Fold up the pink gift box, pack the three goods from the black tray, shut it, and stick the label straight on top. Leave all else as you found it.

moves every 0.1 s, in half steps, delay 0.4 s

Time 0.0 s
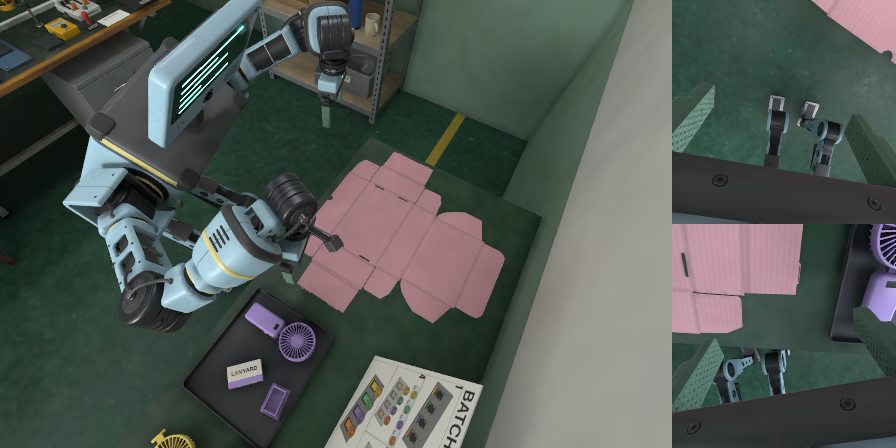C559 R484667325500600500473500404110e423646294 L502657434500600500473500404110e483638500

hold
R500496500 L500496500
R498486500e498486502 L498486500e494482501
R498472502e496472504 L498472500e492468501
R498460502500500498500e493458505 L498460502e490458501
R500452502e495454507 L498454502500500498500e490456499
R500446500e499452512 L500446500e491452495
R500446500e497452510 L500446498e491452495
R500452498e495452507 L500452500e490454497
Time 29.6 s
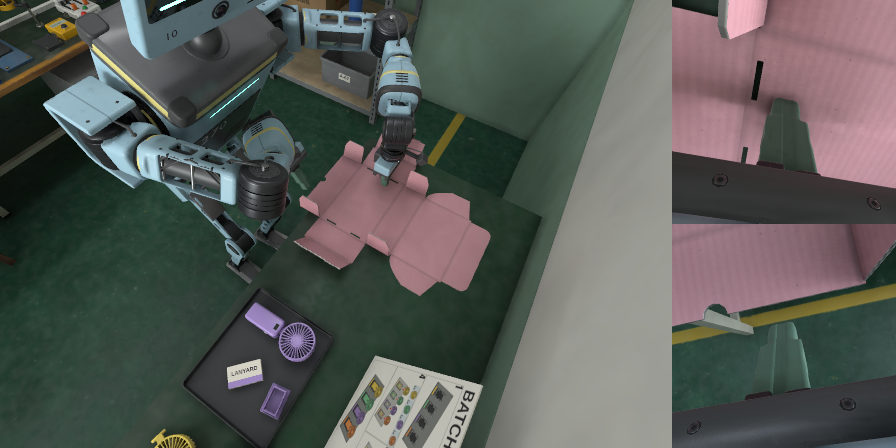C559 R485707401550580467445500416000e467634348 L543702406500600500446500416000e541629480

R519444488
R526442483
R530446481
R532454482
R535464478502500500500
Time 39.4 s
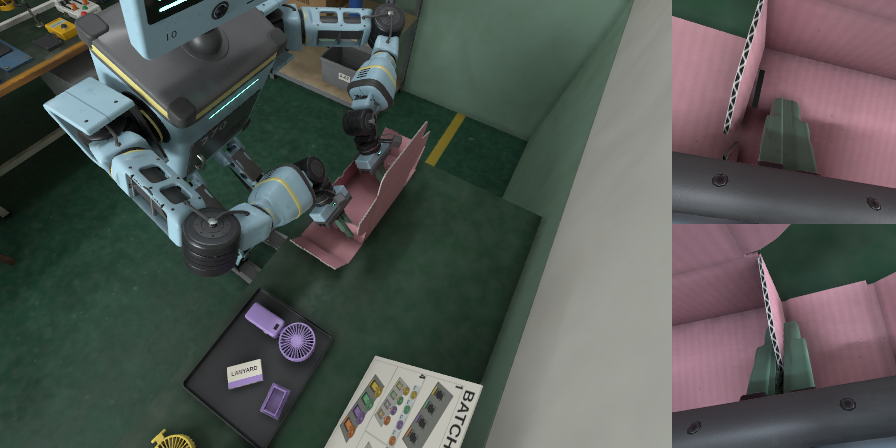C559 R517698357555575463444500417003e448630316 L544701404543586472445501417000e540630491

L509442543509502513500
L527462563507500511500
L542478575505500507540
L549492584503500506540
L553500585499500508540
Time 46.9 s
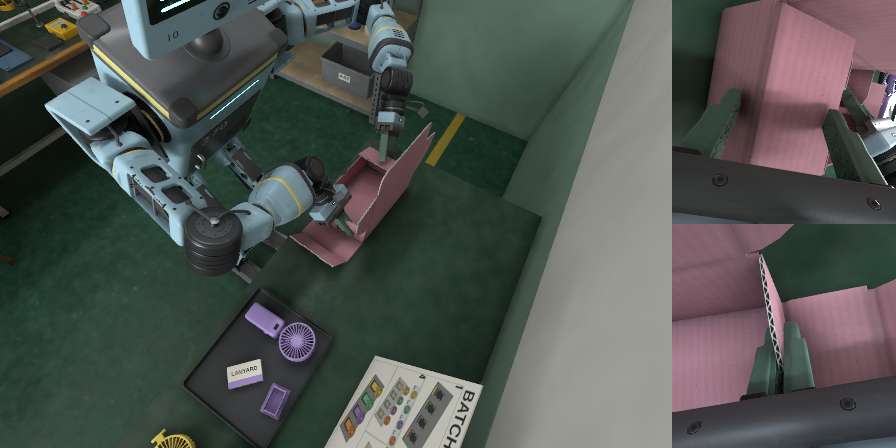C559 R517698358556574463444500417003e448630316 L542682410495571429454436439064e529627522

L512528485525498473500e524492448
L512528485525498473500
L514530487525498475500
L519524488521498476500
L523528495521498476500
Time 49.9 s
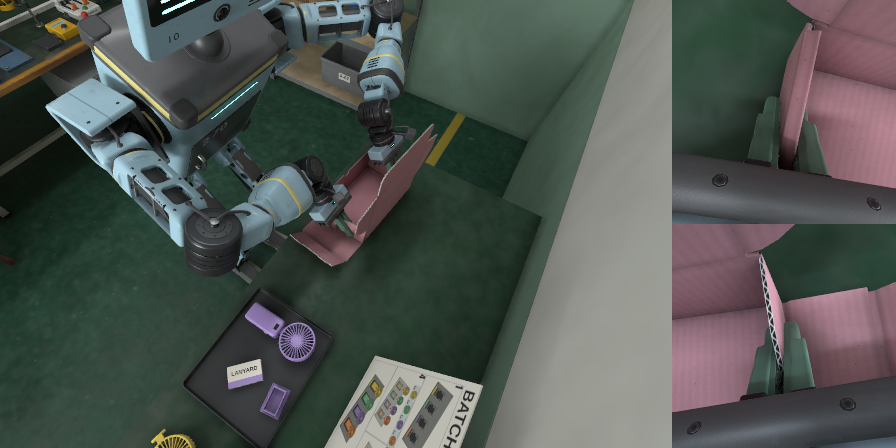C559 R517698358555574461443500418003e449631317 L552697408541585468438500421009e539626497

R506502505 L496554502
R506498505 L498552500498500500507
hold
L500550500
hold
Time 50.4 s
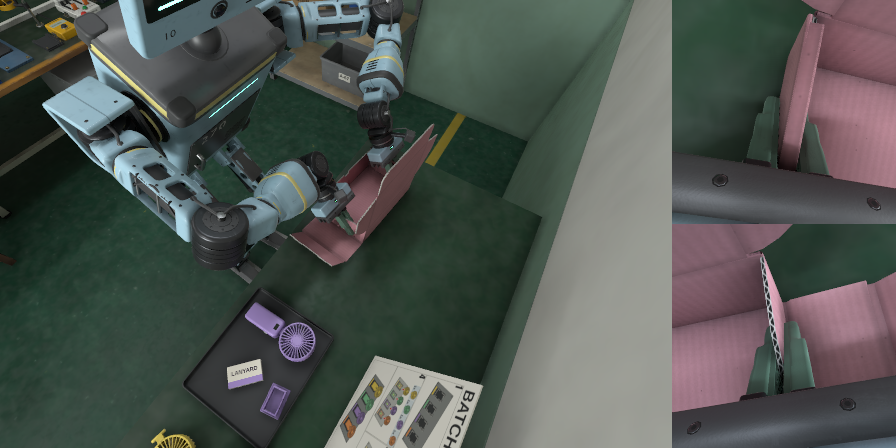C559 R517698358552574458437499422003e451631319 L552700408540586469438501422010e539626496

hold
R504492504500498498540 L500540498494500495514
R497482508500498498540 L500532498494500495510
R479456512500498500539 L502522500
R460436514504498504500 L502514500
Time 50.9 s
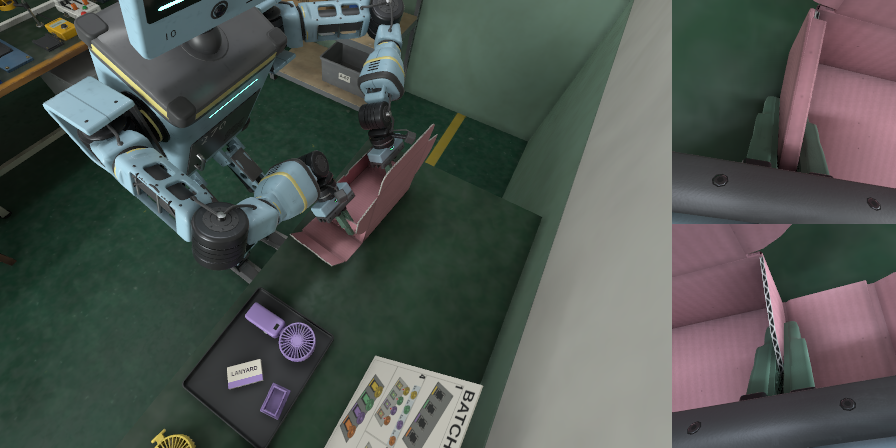C559 R517698358552574458437499422003e451631319 L552700408539587470438501422010e539626496

R448434500509500511500 L502512500
R442444479512500516500
R437458454516500520500
R435472438522500523500
R436488428526500519500
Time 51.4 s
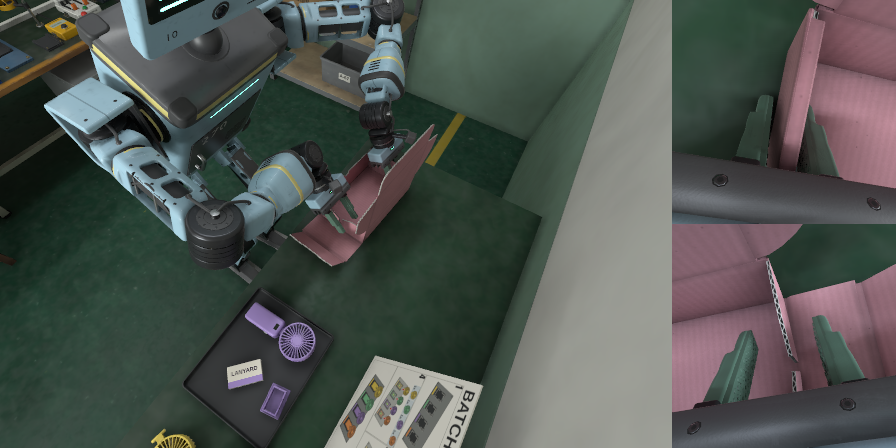C559 R511687361551576460438500421050e448624316 L552700408538587469438500422020e539626497

R438502426527498513500
R442514425527498507500e372512443
R448522428528498501500
R459534439528498499500
R471550458527498497500
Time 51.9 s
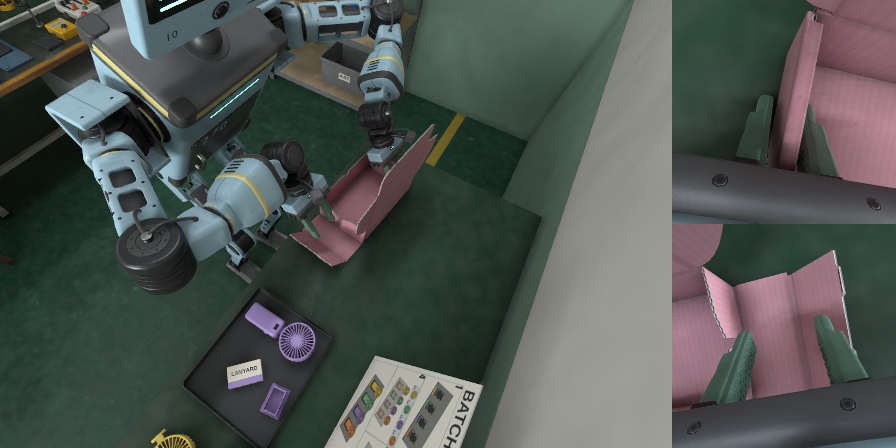C559 R494679347538589476438505421050e423620298 L552699408539586469438500422020e539626497

R488572481523500495500
R502582498521500494500
R506556505
hold
R502502500500500500500
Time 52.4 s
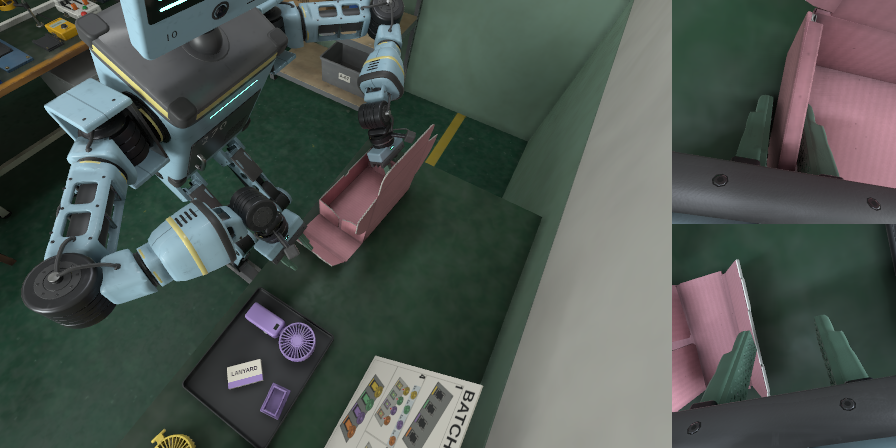C559 R483690331539592501440526424050e396628291 L552699408539586469438500422020e539626497

hold
R504500502
R518500522
R531500542504500496500e542500505
R537494549513500489500
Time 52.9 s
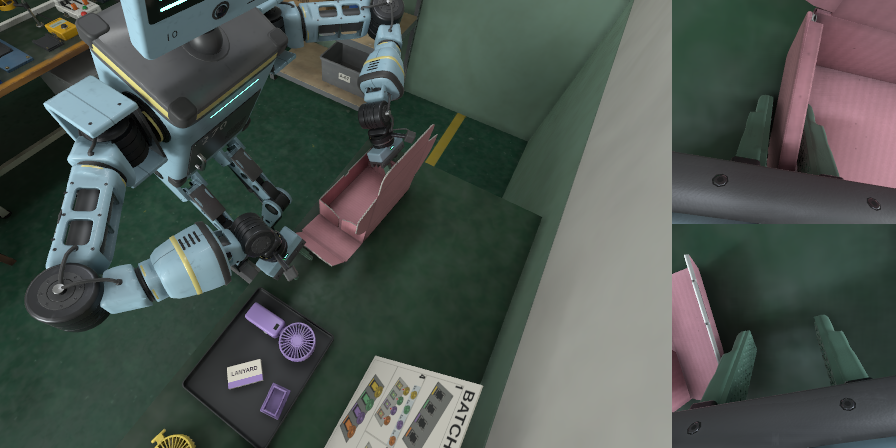C559 R483698331540591506441531425050e396632291 L552699408539586469438500422020e539626497

R535484542524500483514
R537472545529500477500
R541466549529500475500
R548464558527500477500
R551470564523502478500
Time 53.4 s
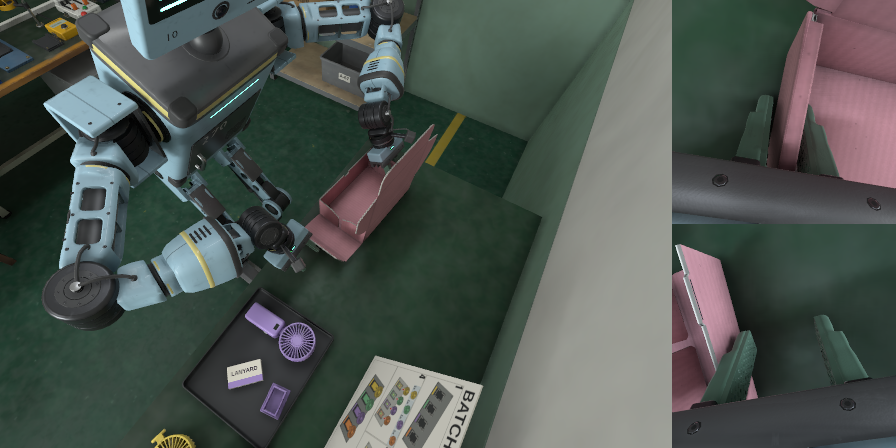C559 R490696341546587514444541429055e401634292 L552699408539586469438500422020e539626497

R553476564512504483500e549520512
R549484562501508488500e564516517
R548488556491508495500
R547494550482508502500
R539504531473508509500
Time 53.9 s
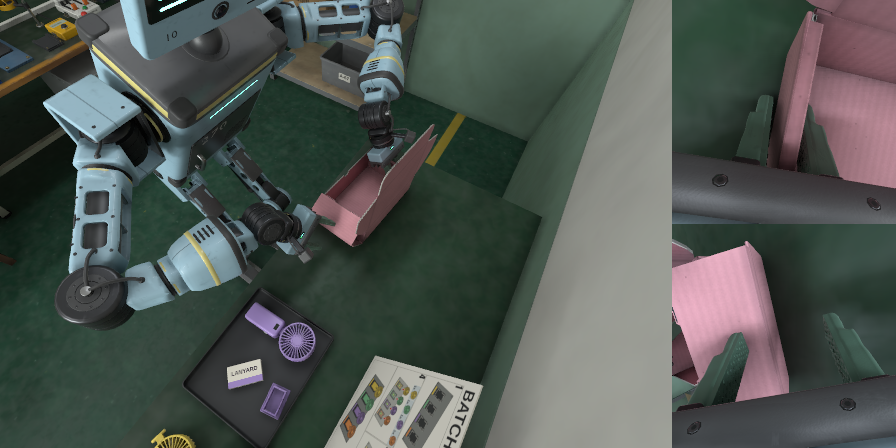C559 R501688354562573530453565440064e407639293 L552699408539586469438500422020e539626497

R528516515468506512496
R518524500466504516500
R513526489466504516491
R512528483466504516500
R514530482466504516490
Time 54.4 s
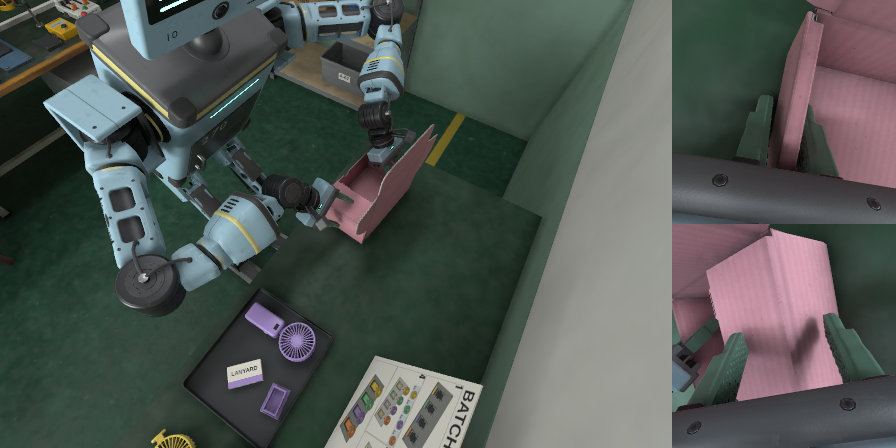C559 R512686367564576515448556435064e428639302 L552699408539586469438500422020e539626497

R512528479468502518491
R515528478468502518500
R511530473468502518500
R505526470470500517464
R502516480481500510500
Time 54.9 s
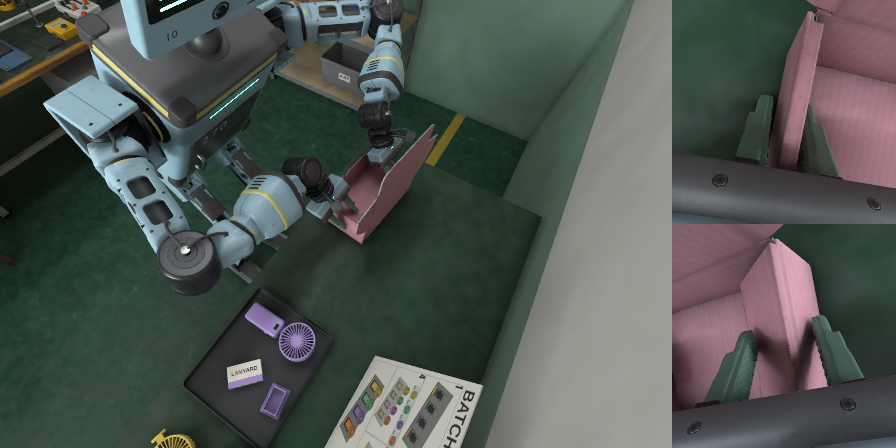C559 R516692364552585488440526424043e442634311 L552699408539586469438500422020e539626497

R501506488
hold
hold
hold
R500498498500500500495
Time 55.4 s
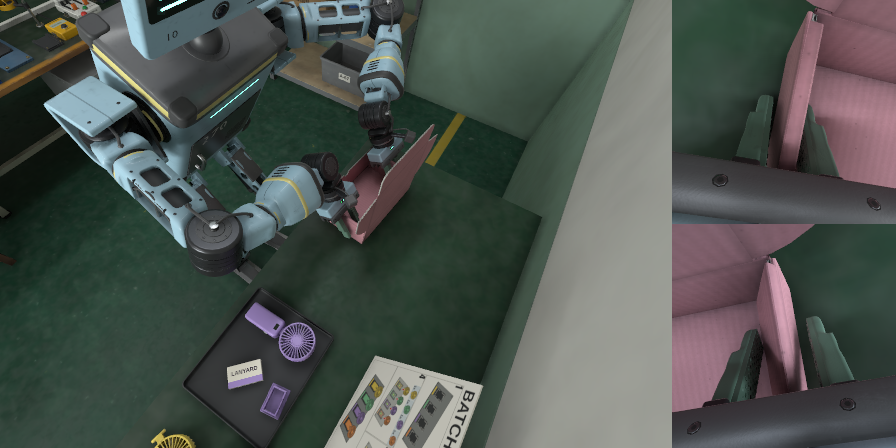C559 R518698360541586469439500421024e449633317 L552699408539586469438500422020e539626497

hold
hold
hold
R502500498500500500500
hold
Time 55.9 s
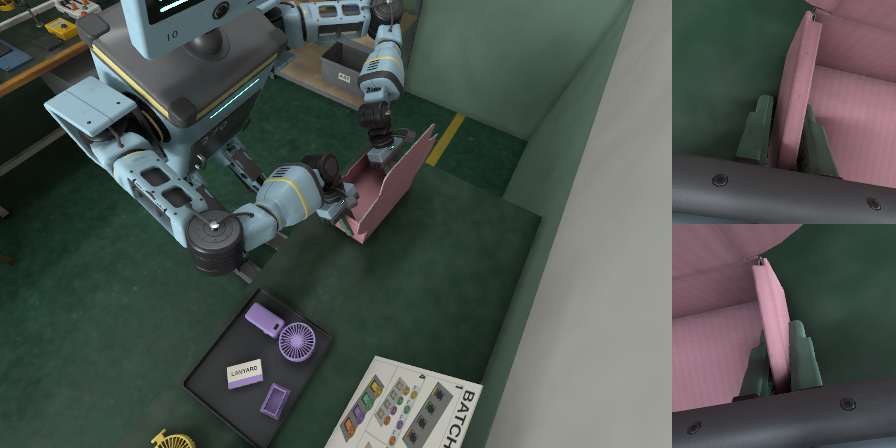C559 R517698358541586468438500421010e449633317 L552699408539586469438500422020e539626497

hold
hold
hold
hold
hold
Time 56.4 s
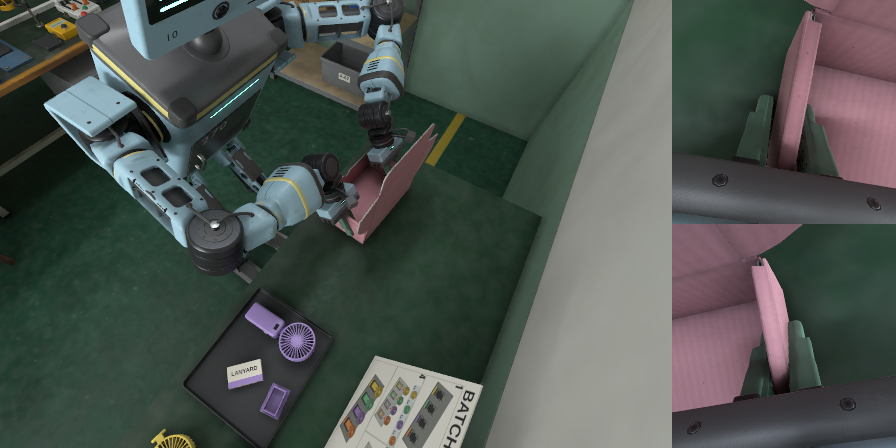C559 R517698358540586467438499422009e449633317 L552699408539586469438500422020e539626497

R500512500
R500524500
R500532500
R500540500
R500546500
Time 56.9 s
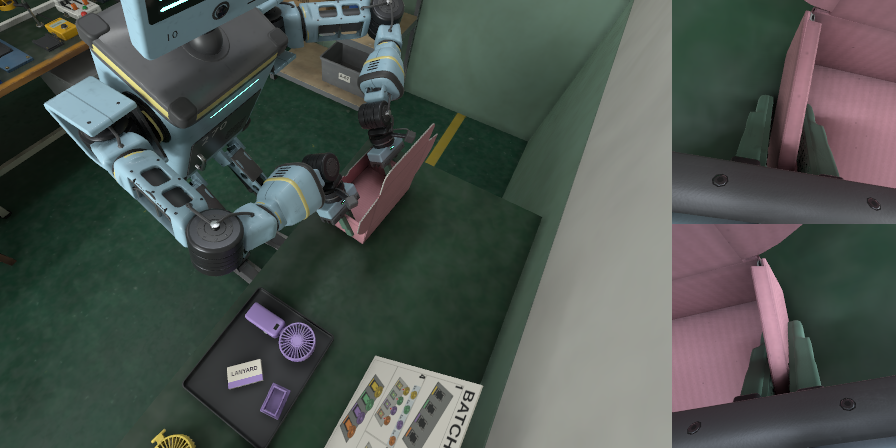C559 R517698358541585467438499422009e449633317 L552699408539586469438500422020e539626497

R500550500
R500556500
R500560500502500502507
hold
R504502498500500500500 L504504498500500500500
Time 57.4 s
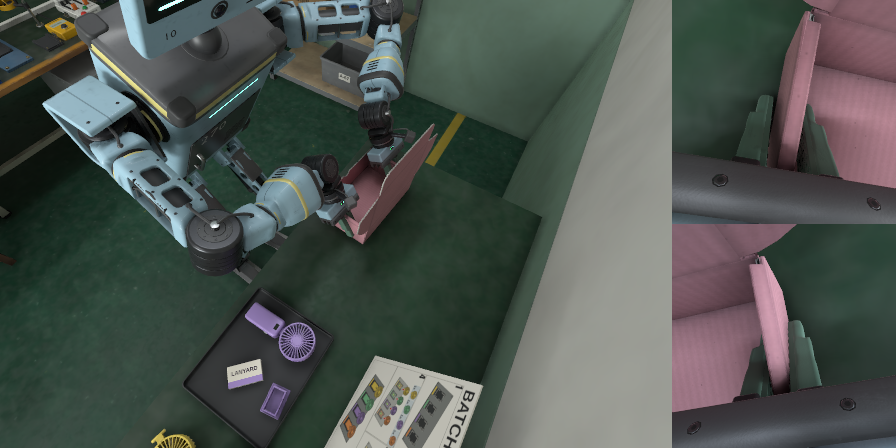C559 R517699358541585467438499422009e449634317 L552699408540586469438500422020e539626497

R506502497
R508502497496500496500
hold
hold
R496526502498500498500
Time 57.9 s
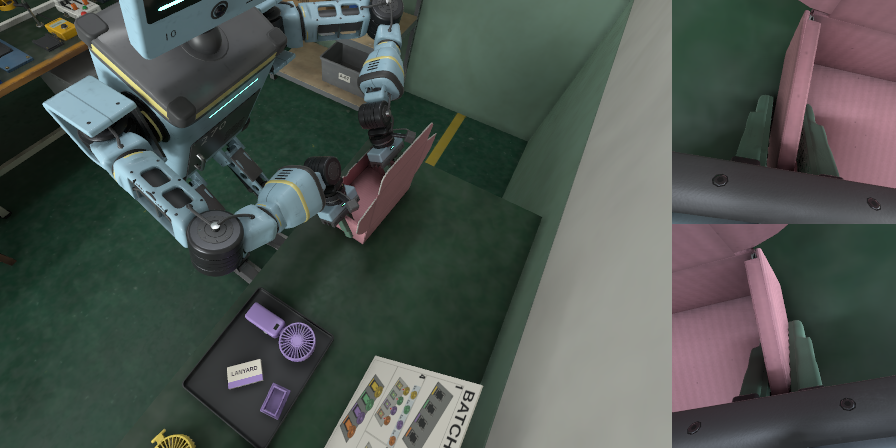C559 R517699358538587469438499422009e449634317 L552699408538587469438500422020e539626497

R494540503496500496500
R494544503
hold
hold
R494556501
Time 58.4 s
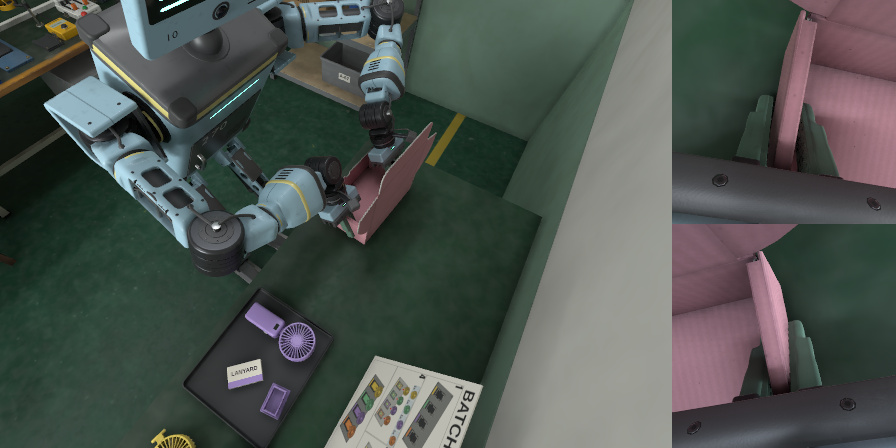C559 R518700358539587469438500422010e449634317 L552699407539587469438500422020e539626496

R496568502
R496570502
R504502498500500500500 L504504498
hold
L504502498500500500500
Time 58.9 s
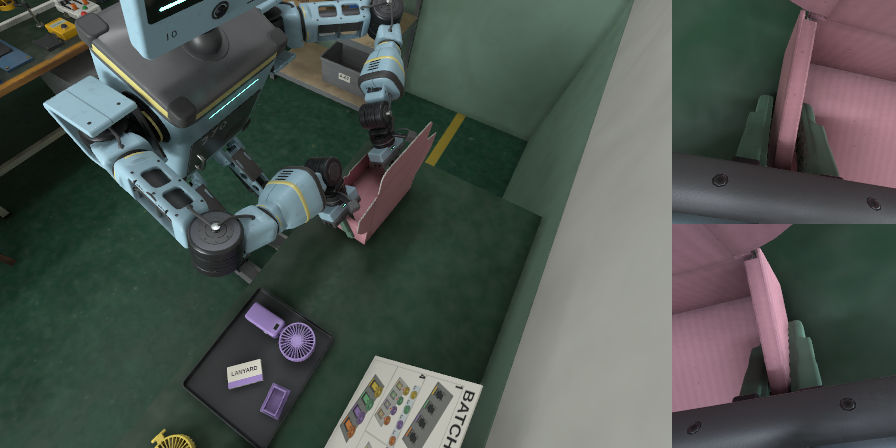C559 R518701358538588470438500422010e449635317 L552699408539586469438500422020e539626496

hold
hold
R494500503495500493520 L507496495498500498510
R487490507493500491500 L509486493496500498500
R474458515 L493452505498500500500
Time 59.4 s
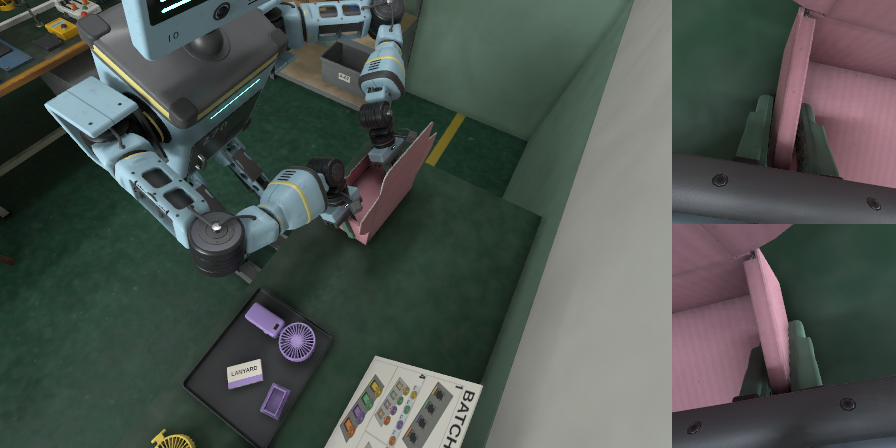C559 R518700358537588471438500421010e449634317 L552699407539587469438500422020e539626497

R463422522500500500500 L473418521502500504500
R454412515503500506500 L473402525505500507500e491448529
R450424498505500509500 L486402520507500507500
R445446470509498511500 L507402511507500509500
R440466441510496515500 L524402503507500509500
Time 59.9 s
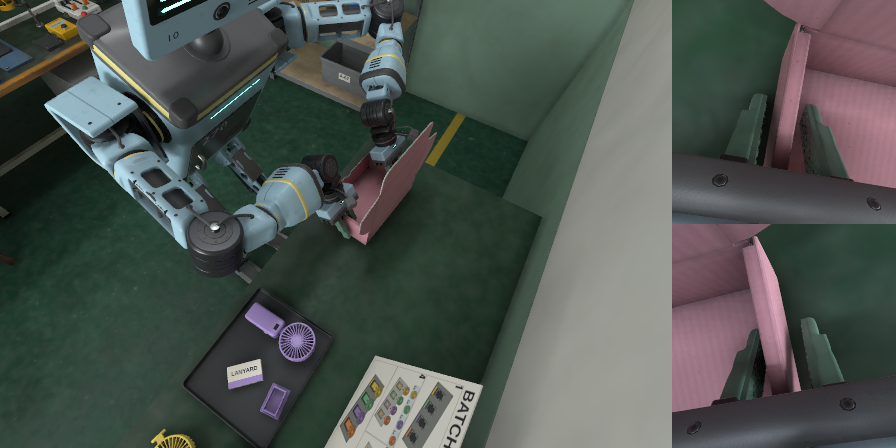C559 R515694360540586469438500421030e448629316 L552692408539586468438500422030e538622500

R441480421510496515500 L535402496509500509500e493450491
R442490411512496516536 L541402495509500509470
R446496405512494517500 L543400493509500511500
R453498404510494517500 L543400493509500511500
R455500402510496517500 L545402493509498509500
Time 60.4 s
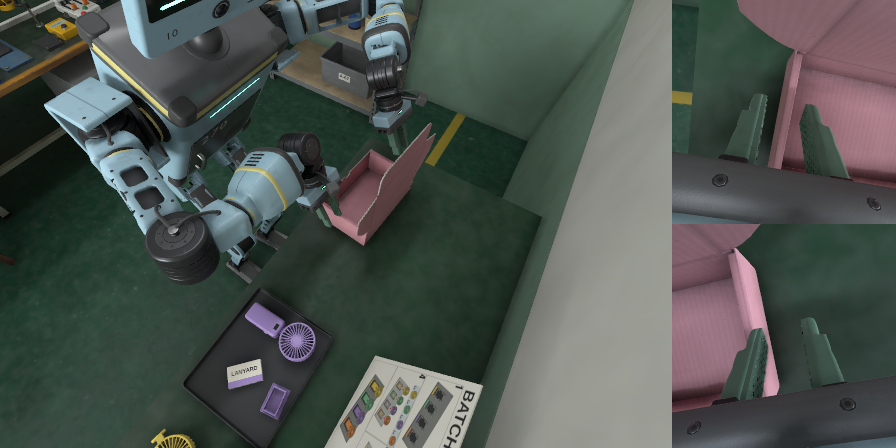C559 R501678353532591475440500420030e433621304 L552666412533591473438500422030e535609503

R455502402510496515500 L545400493507498509500e493454457
R455504402510496515500 L545400493507500509500
R457508402510496515500 L541406495507500507500
R458520407510496515500 L525444497506500505500
R460534411510496515500e460508495
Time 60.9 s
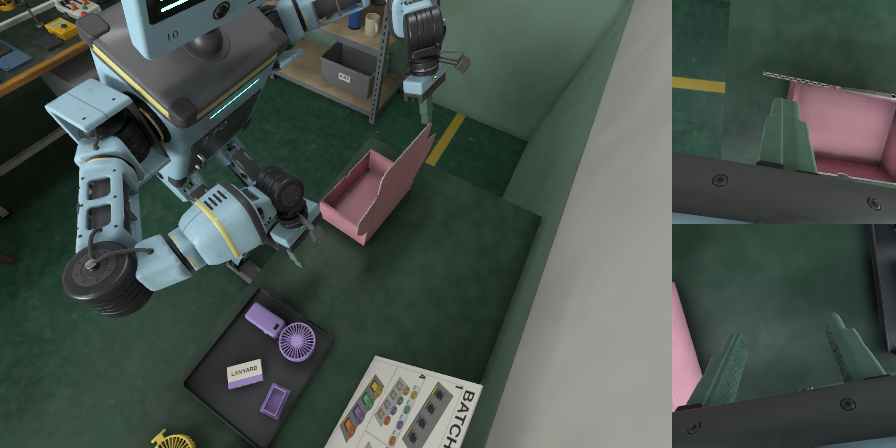C559 R487677327519597486443500418066e409623293 L564639410524595481438500421000e534598494

R460546413508496515500
R465550419507496513500
R477536451
R492512483502498502500
R500500500
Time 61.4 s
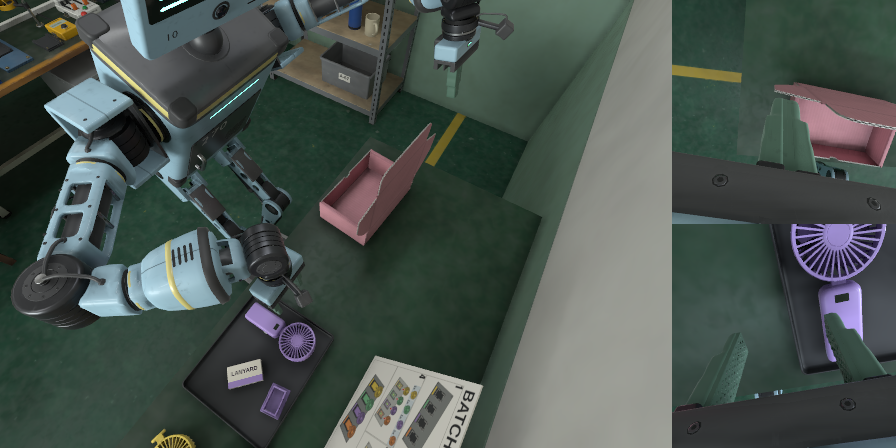C559 R475682301506600497447500415066e395625291 L570623409519597484438499422000e533592486

hold
R502506500
R500534500500504502500 L500500498
R498560498500508502500
R498558498500506502500
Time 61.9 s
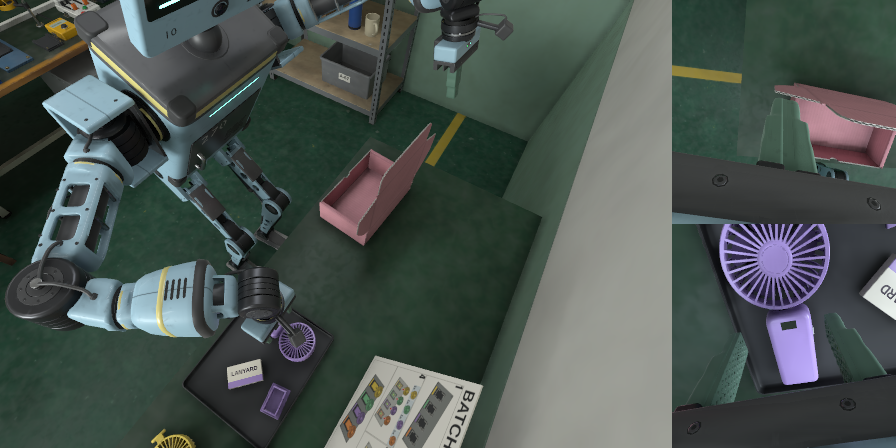C559 R471688293501600500449500414066e394627291 L571623409519597484438500422000e533593486

R500536498500502500460
R500516502500500500460
R498506502500500500461
R500500500
R500498498
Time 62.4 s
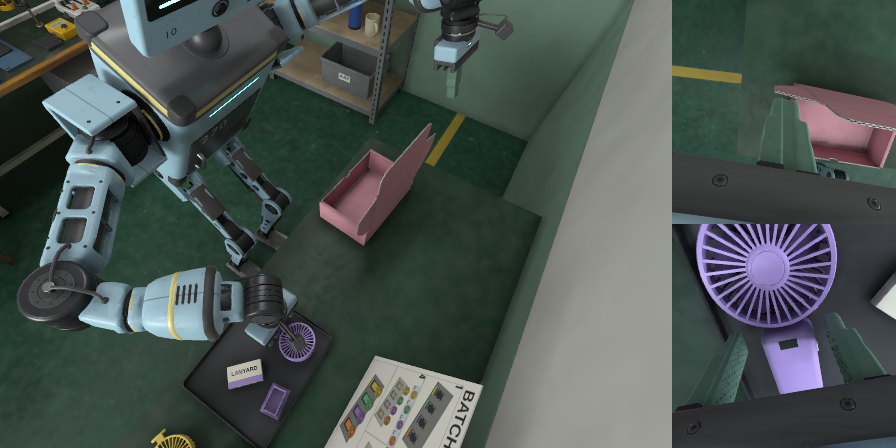C559 R471699292500600500445499416066e395631291 L571623409519597485438500422000e533592486

R500488500
R500472500
R502442504498502500500
R503416510500504500500e500464498
R511416529500512500500
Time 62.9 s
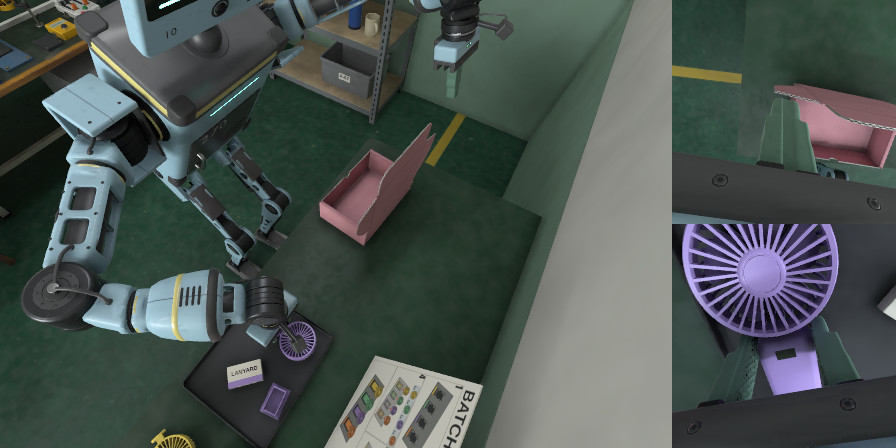C559 R471699293500600500445500416043e395631291 L571623409519597485438500422000e533593486

R518432550500520500500
R528450570500528500500
R533466584500534502500
R536480591500536502500
R538490591500536500500e561488513
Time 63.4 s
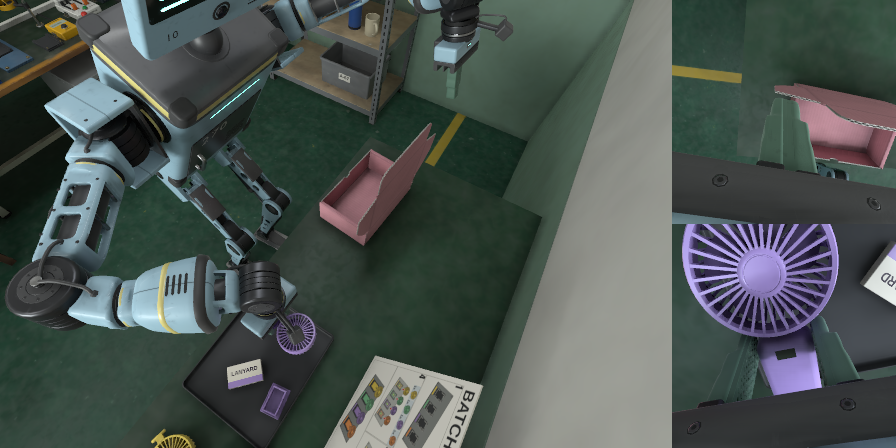C559 R473681299500600499438500421043e396624291 L570623409519597484438500422000e533593486

R536498591502536500500e559490515
R534498592502538500500e564494519
R536500591500538500500e568494524
R536500589500536500500e569494528
R538500589500536500500e569492532
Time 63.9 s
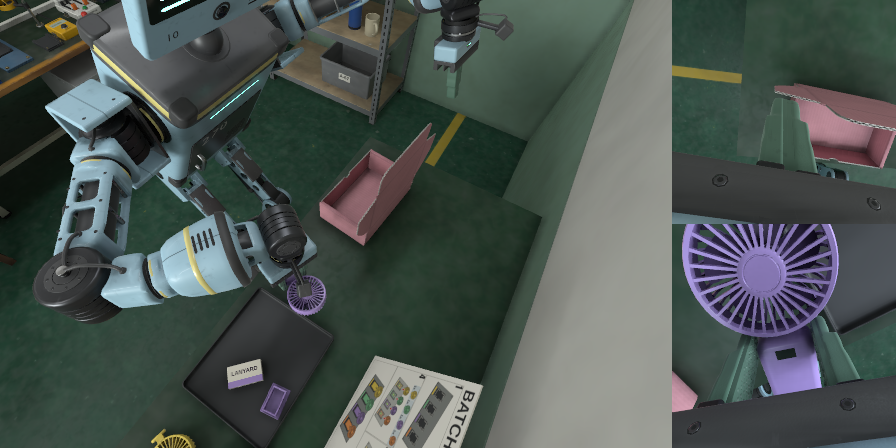C559 R482676320499600499418499443043e411621294 L571623409519597485438500422000e533593486

R542500587500538498500
R545500586500538498500
R547502584500536500500
R553500583500536500500
R557502581500536500500
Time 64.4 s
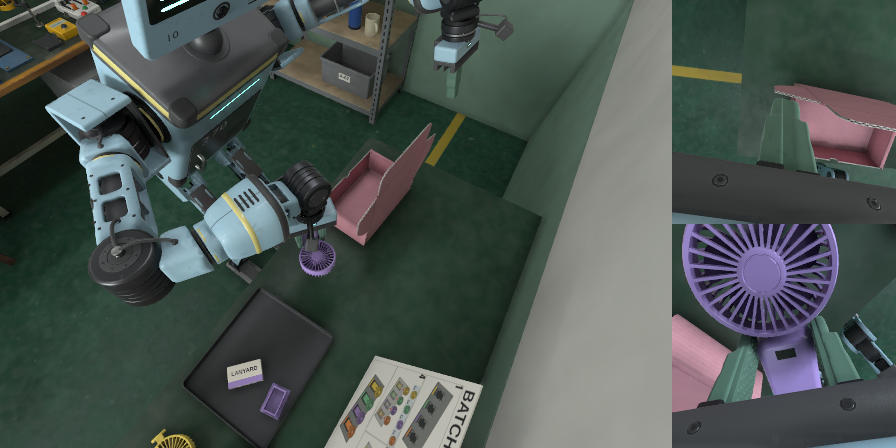C559 R493676347499600499403499477043e430619302 L571623409519597484438500422000e533593486

R557502579500536498500
R557502579500538498500
R558502577500538498500
R560502577500536500500e553494579
R560502577500536500500
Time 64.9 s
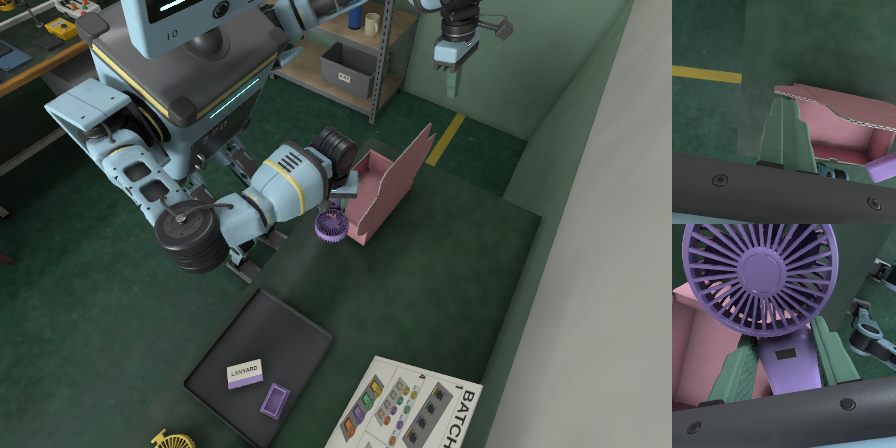C559 R506676367499600500400499508043e450620318 L571623409519597485438500422000e533593486

R556500573500534498500
R535500546500520498500
R512500516
hold
hold
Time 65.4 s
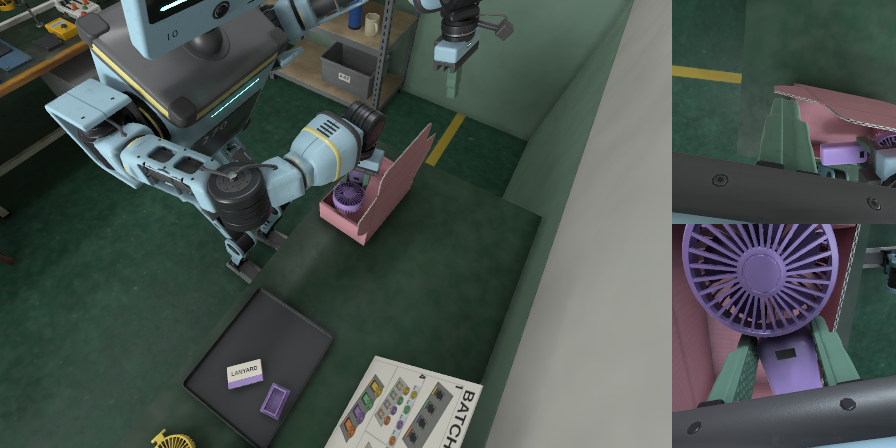C559 R521677388498600500409498541043e464619340 L571623409519597485438500422000e533593486

R500500500500500500500
hold
R500520500
R500554498500502500500
R502582498
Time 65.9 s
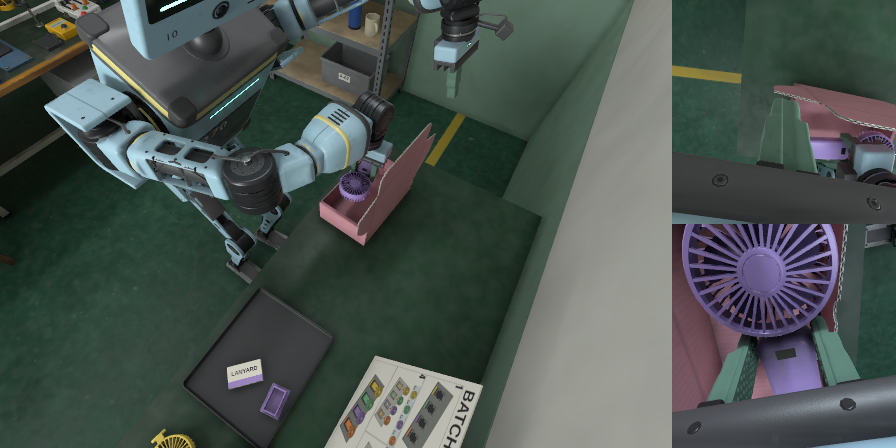C559 R524677392499600500411499546043e465620342 L570623409519597484438500422000e533593486

R502590500
R500576500
R500550500
R500526500
R500512500
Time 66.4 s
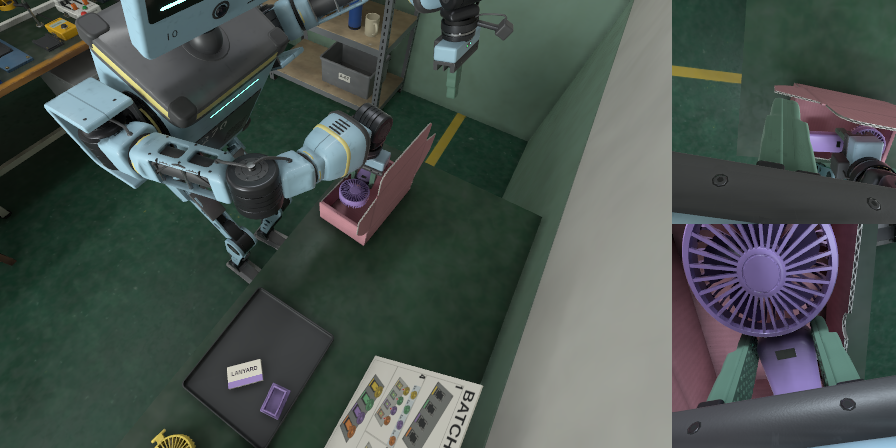C559 R524690392499600500412499547043e465628343 L571623409519597485438500422000e533593486

R500506500500500500514
R500500500500500500509
R500494500
R498486500
R498460500
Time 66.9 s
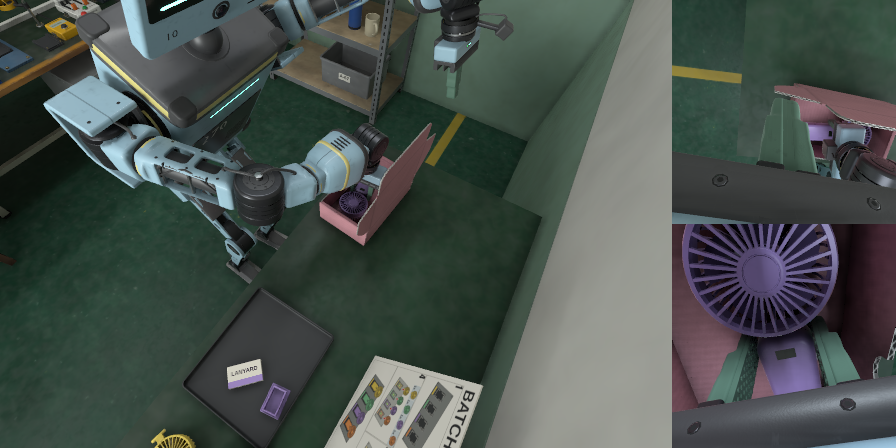C559 R524700392499600500412499547043e465632343 L571623409519597484438500422000e533593486

R500422498
R493404489
R482414478
R466438460498500502500
R453464438496500504500
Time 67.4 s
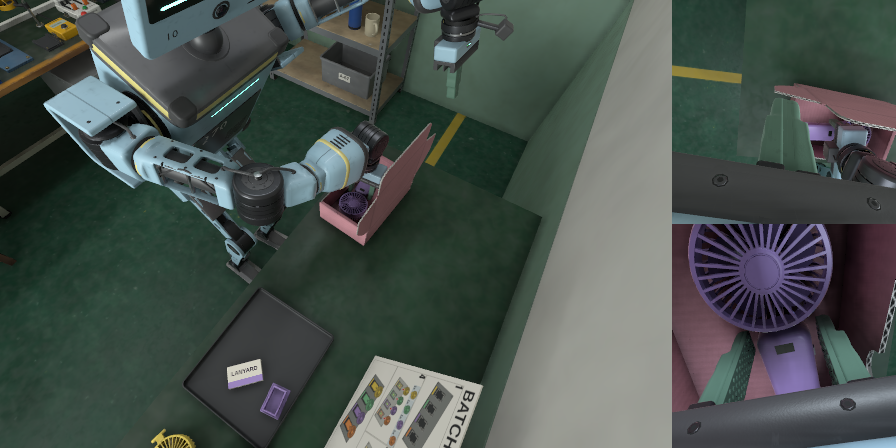C559 R524694392499600500412499547052e465627342 L571623409519597484438500422000e533593486

R441484421494498503500
R433496414494498503500
R430500409493498505500e440486425
R432500408493498505500
R436500406493498505500
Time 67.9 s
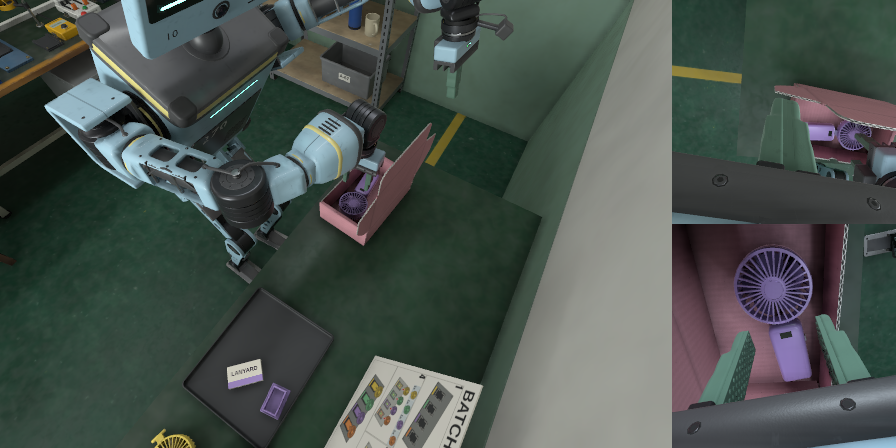C559 R516677381499600498412500547052e458619328 L571623409519597484438500422000e533593486

R443502403493500505500
R449502400493500505500
R458500396494498503500
R464500391494498503500
R470500390494498503500e439494467
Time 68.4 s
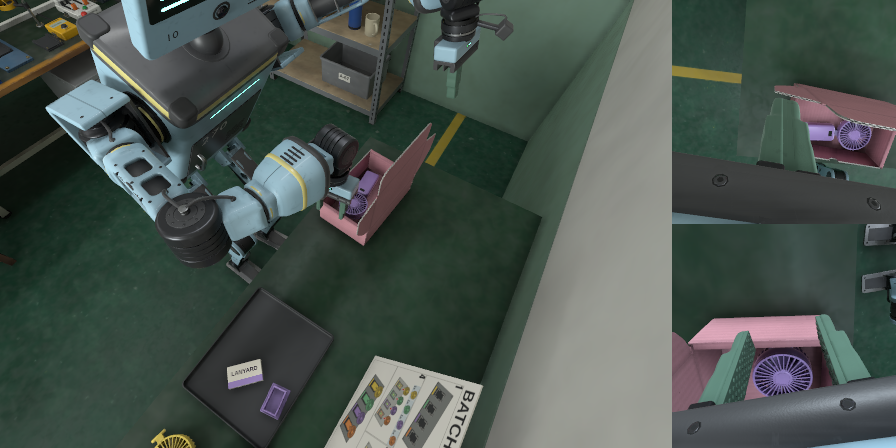C559 R498676356496600492411500545052e440617309 L571623409519597484438500422000e533593486

R476500391494498503500
R477500389494500503500
R477500389494500503500
R477500389494498503500
R477500389492498503500
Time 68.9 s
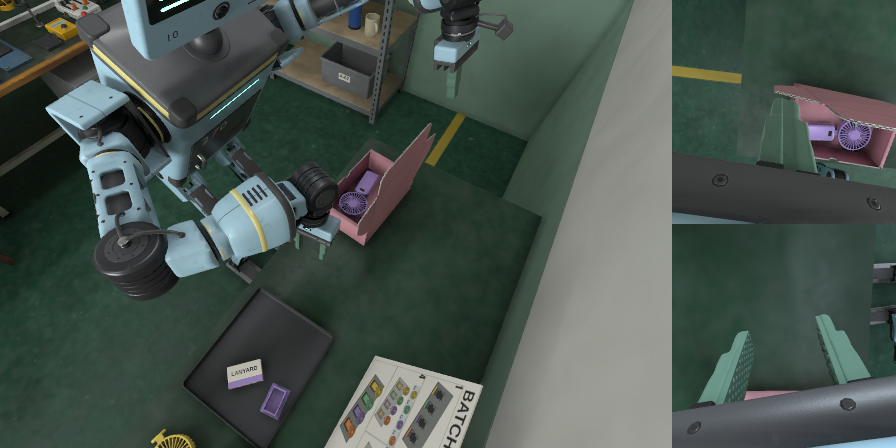C559 R488676327493599486410500544052e422616299 L571623409519597484438500422000e533593486

R477500389492498503500e465496488
R477502389494498503500e471496493
R477502389494500503500
R476514393494500503500
R480526397494498501500
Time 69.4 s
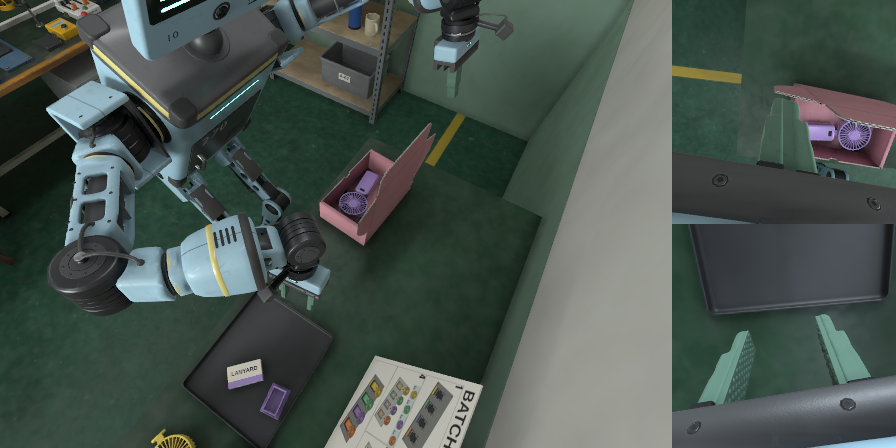C559 R482677297490598480410499543052e411617294 L571623409519597484438500422000e533593486

R479540401494498501500
R481552403492498503500
R484546428
R494524465
hold
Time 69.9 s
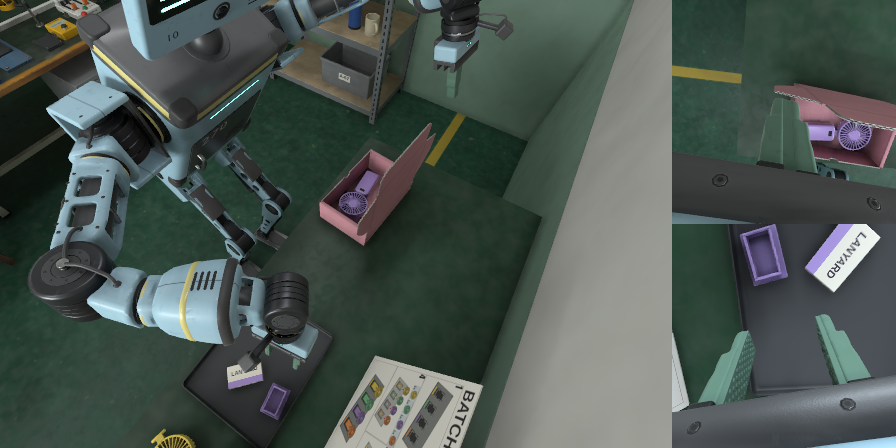C559 R476680268488596475409499542052e406620293 L571623409519597484438500422000e533593486

hold
hold
hold
hold
R498500500
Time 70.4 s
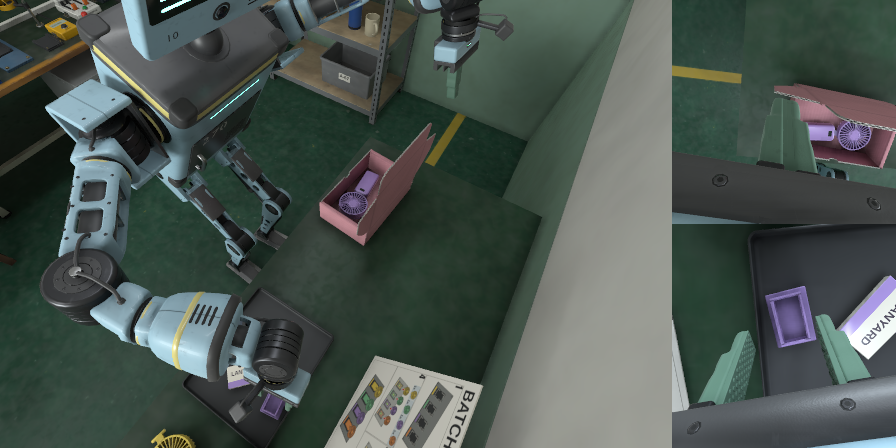C559 R473688256486595472409499542052e407623293 L571623409519597484438500422000e533593486

hold
hold
hold
R492532497500498500497
R485560492500496500500
R485558494
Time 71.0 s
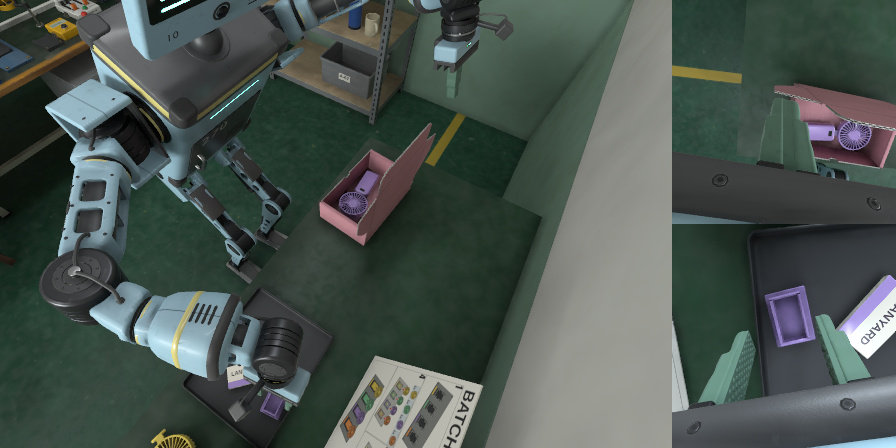C559 R473688256487595472409499542052e407623293 L571623409519597484438500422000e533593486

R494534497500500500463
R500516500
R502506500
hold
R500502500
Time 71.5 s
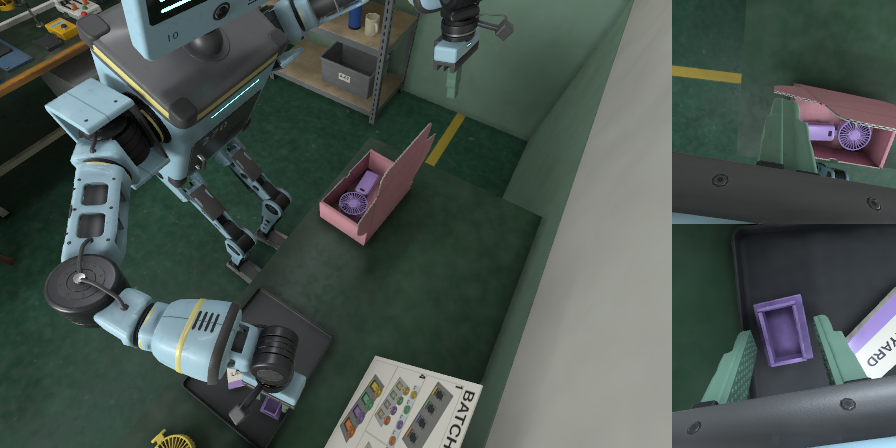C559 R470698255487595472408499540035e405628292 L570623409519597485438500422000e533593486

R500492500e500488500
R500476500
R502440504500498498500
R503412512500496500500
R512412538500492500500
R521430563500484500500
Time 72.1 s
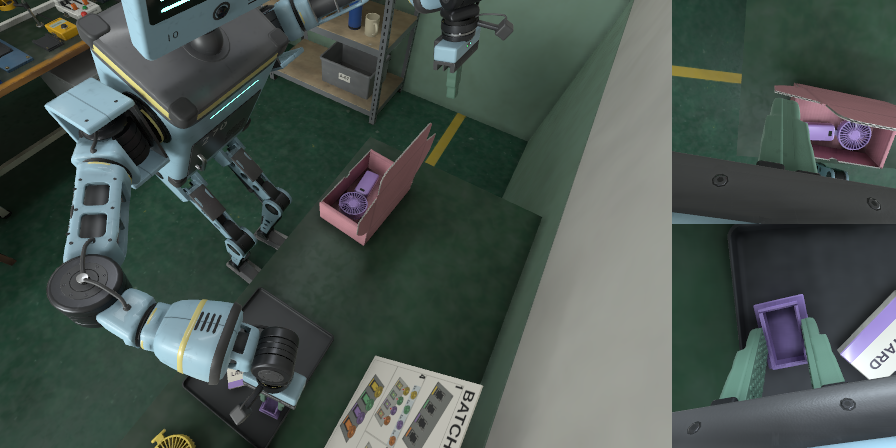C559 R470697255487595472408499540030e406626292 L571623409519597484438500422000e533593486

R527452584500478502500
R529468596500476502500
R532482604500474500500e517484506
R534492607500472500500e523486507
R534500607500472500500e529492507
